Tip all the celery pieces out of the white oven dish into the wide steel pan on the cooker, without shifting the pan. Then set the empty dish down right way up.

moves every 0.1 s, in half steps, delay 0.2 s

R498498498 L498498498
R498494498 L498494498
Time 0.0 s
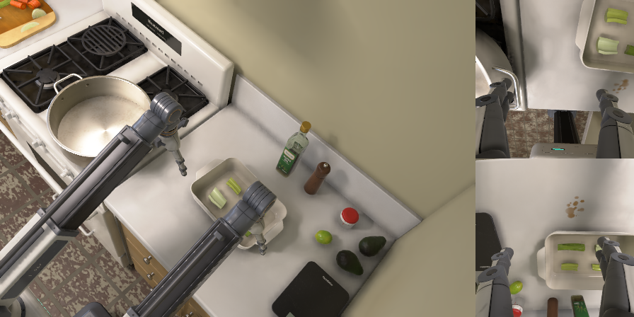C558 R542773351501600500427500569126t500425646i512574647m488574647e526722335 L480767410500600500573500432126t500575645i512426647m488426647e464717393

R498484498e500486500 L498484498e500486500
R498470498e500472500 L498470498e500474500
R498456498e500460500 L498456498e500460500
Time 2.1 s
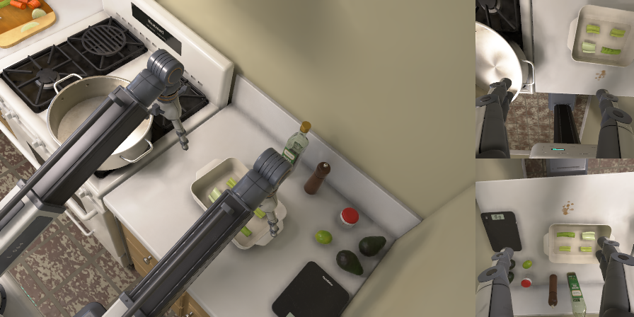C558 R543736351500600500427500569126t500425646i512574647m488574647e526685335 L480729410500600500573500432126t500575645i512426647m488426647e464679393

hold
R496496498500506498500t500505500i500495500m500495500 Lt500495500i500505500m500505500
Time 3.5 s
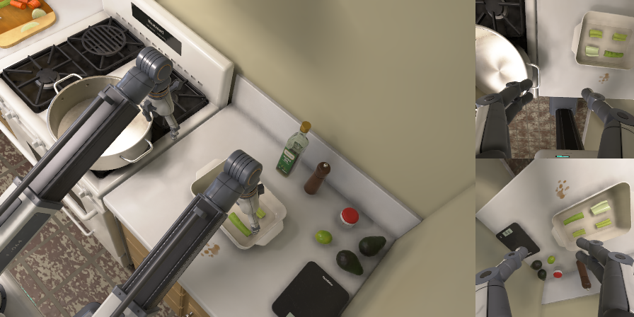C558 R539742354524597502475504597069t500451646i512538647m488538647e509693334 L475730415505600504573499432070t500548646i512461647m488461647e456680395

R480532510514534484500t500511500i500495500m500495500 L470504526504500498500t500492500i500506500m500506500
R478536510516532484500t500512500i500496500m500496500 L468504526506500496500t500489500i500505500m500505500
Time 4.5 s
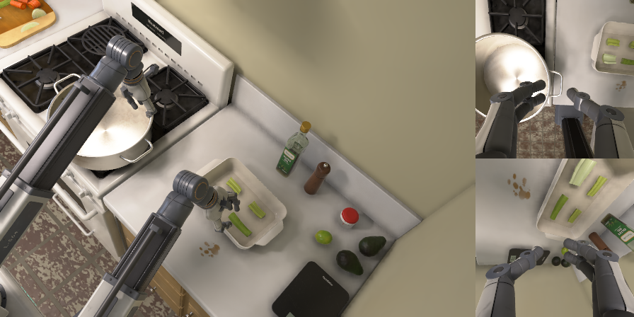C558 R529763361553584512528470591028t500476644i512521646m488521646e484719332 L458734432510599512573501431029t500525644i512479646m488479646e439684406

R472554516532522490500 L456510542506500498500
R472556516534520492500 L454510542506500498500
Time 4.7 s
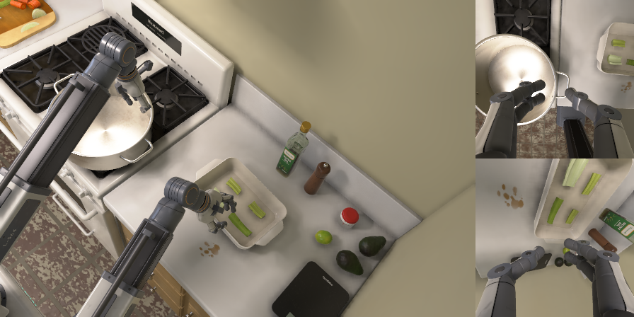C558 R527769363557580516533459585033t500474645i512524646m488524646e479726331 L454735437511598513573501431032t500526645i512476646m488476646e435686409

R472556514536518494500 L454510542506500498500
R472556514536516496500 L454512542506500498500
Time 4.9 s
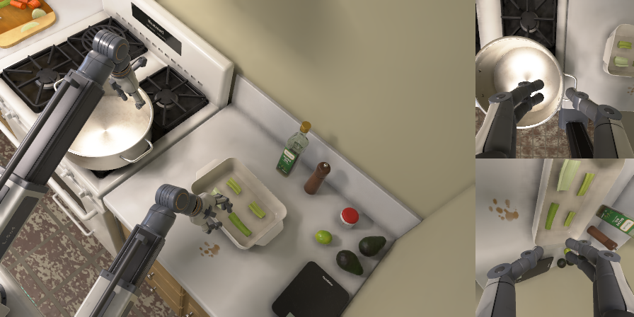C558 R524775365561576520538449577034t500474645i512525646m488525646e475733329 L449736441512598515573502431034t500526646i512475647m488475647e430687412

R472554514538514498500 L456512542506500498500
R476550512534512500500 L460510536506500500500
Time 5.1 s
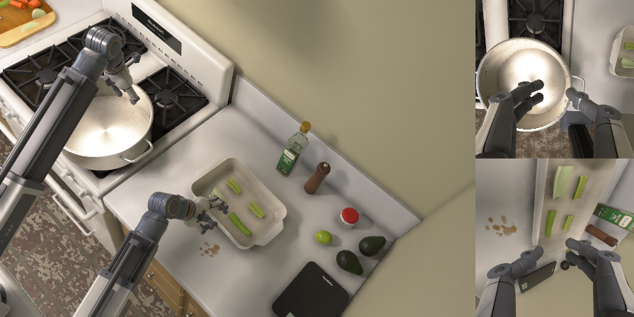C558 R521781367564572526542439567034t500474645i512525646m488525646e471740327 L445738446512598517573503431034t500526646i512475647m488475647e426689415

R480542510530508502500 L466508530506500500500
R484530508522506502500 L474506522
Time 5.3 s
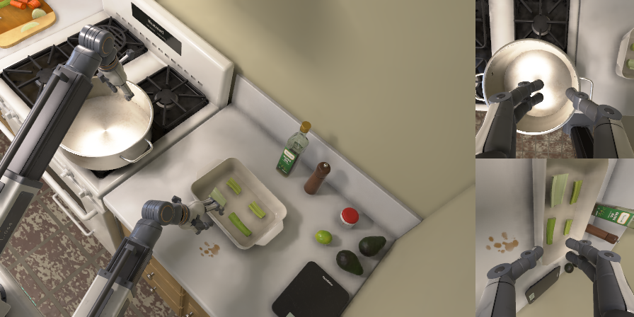C558 R518787369566568532544430557034t500474645i512525646m488525646e468746325 L440739451513597519573504431034t500526646i512475647m488475647e422690418

R488520504516504502500 L482504516504500500500
hold
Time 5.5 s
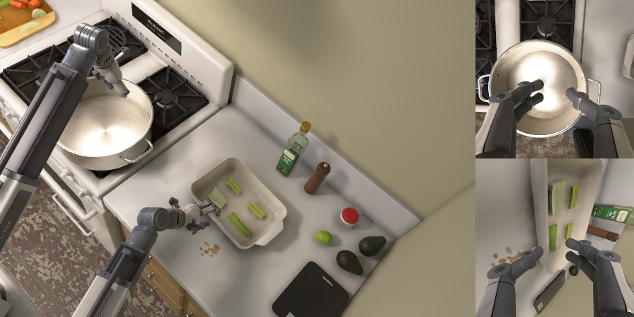C558 R517791370566565537546426548034t500474645i512525646m488525646e467750324 L437741454513597521573505431034t500526646i512475647m488475647e420691419

R498500498504500500500
hold
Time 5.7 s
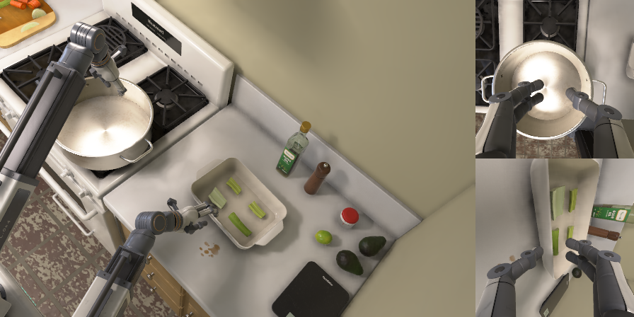C558 R516793371567564539547424544034t500474645i512525646m488525646e466752323 L435741455513597522573506431034t500526646i512475647m488475647e419692420

hold
L498498498
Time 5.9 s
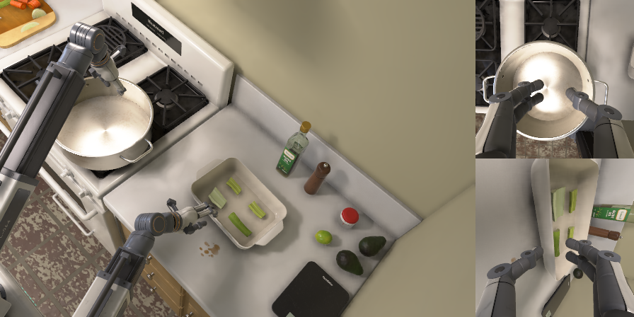C558 R515793371567563540547423544034t500474645i512525646m488525646e466752323 L435741455513597522573506431034t500526646i512475647m488475647e419692420

hold
R500496496 L498496496
R500494496 L498494496
L498494496
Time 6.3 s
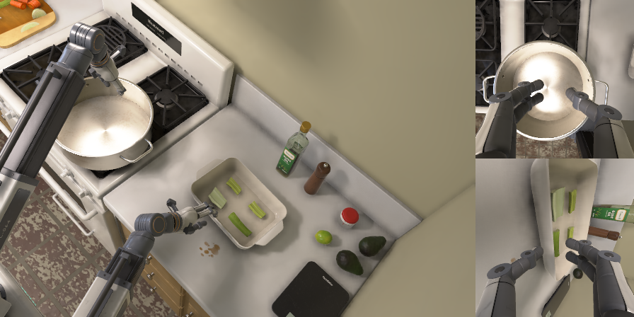C558 R515793371567563540547423544034t500474645i512525646m488525646e466752323 L435741455513597522573506431034t500526646i512475647m488475647e419692420

hold
R500498498
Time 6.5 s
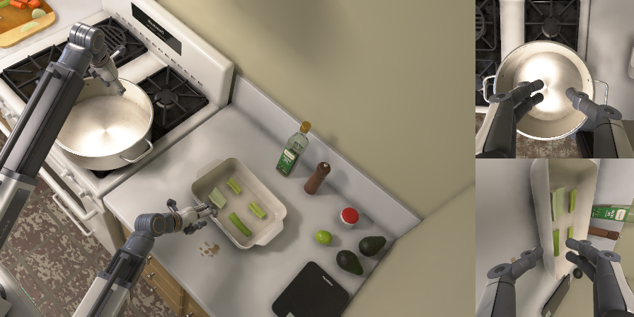C558 R516792371567563539547423544034t500474645i512525646m488525646e466751323 L435741455513597522573506431034t500526646i512475647m488475647e419691420

hold
R504504500t500505500i500495500m500495500
R508514504
R514530508t500505500
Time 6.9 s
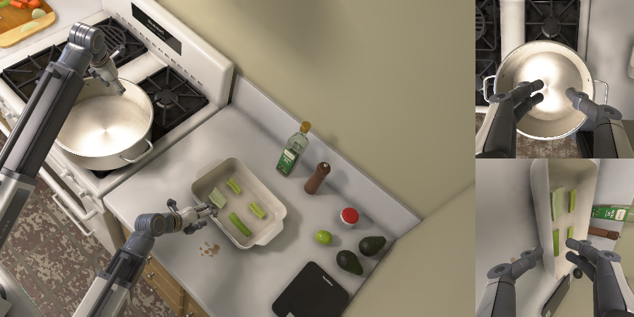C558 R516793371567563540547423544034t500474645i512525646m488525646e466752323 L435741455513597522573506431034t500526646i512475647m488475647e419691420

R520544512
R522548512t500508497i500494498m500494498
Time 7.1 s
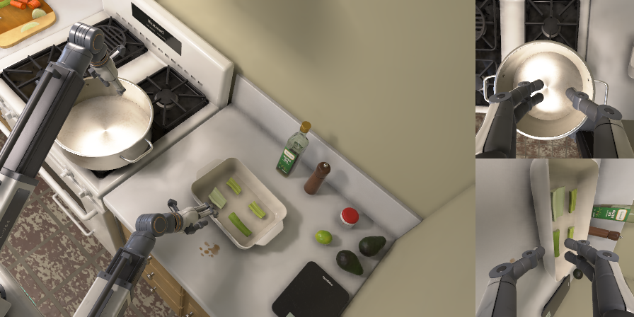C558 R517795371567563540547423544026t500478645i512521646m488521646e467754324 L435741455513597522573506431034t500526646i512475647m488475647e419691420

R518542508t500503500i500498500m500498500
R512530506t500506498i500495499m500495499
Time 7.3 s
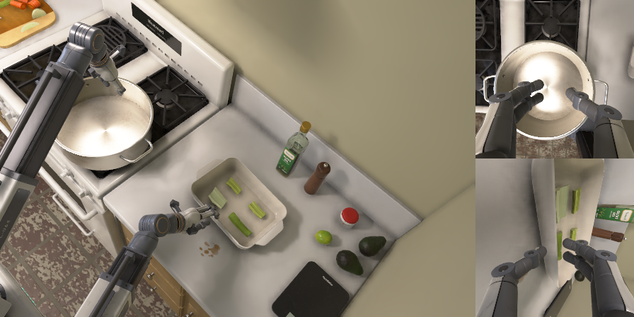C558 R519800373567563539547423544023t500480645i512520646m488520646e470758326 L435741455513597522573506431034t500526646i512475647m488475647e419691420

R508520502t500508497i500494498m500492498
R504510500t500497501i500502501m500501501
